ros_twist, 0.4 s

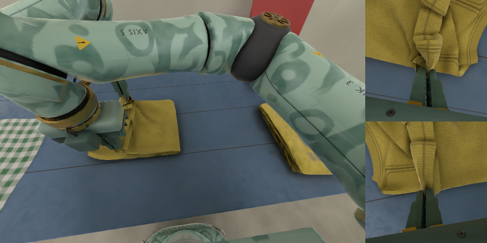R 395 131 75, 7 -1 -100, 1 -100 1, 3. L 560 131 75, -8 0 -100, 0 100 0, 4. Base. Head -7 54. Camera 240 -9 353, 58 -7 -81, -12 -99 0

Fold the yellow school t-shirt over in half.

right_twist: {linear: {x: 0.003, y: 0.062, z: -0.062}, angular: {x: 0.00, y: 0.00, z: 0.00}}
right_gripper: {position: 0.005}
left_twist: {linear: {x: 0.005, y: 0.059, z: -0.062}, angular: {x: 0.00, y: 0.00, z: 0.00}}
left_gripper: {position: 0.006}
cmd_vel: {linear: {x: 0.000, y: 0.000}, angular: {z: 0.000}}
head: {pan: 0.00, tilt: 0.00}
